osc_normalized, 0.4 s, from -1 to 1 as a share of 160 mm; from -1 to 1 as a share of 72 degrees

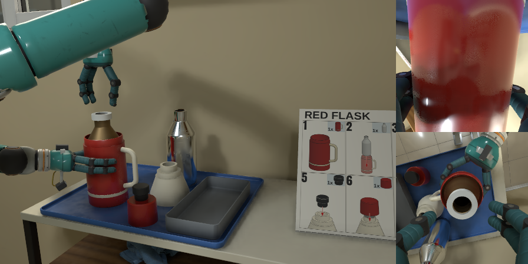R 453 -163 295, -1 1 -100, 20 98 1, 72, tips 0 -45 146, 12 45 146, -12 45 147. L 452 -162 125, 72 -68 -14, 69 73 1, 104, tips 0 61 146, 12 -61 147, -12 -60 147. Base. Camera -357 -781 431, 90 38 -23, 38 -92 -3

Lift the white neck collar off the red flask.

[-0.004, -0.004, -0.128, 0.000, 0.000, 0.000, 0.03, 0.000, 0.022, 0.000, 0.000, -0.038, 0.000, 0.000, -0.039, 0.000, 0.000, 0.000, 0.000, 0.000, 0.000, 0.000, -0.41, 0.000, 0.000, 0.000, 0.000, 0.000, 0.000, 0.000, 0.000, 0.000, 0.000, 0.000, 0.000]
